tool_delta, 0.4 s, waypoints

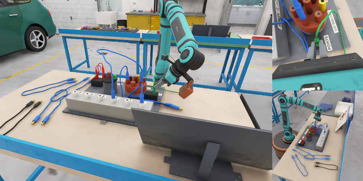R 109 401 744, -58 75 30, 33 -11 94, 11. Base. Camera 485, 0 50 87, 100 0 0

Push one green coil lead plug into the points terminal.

R499500501500499500515 B500500500
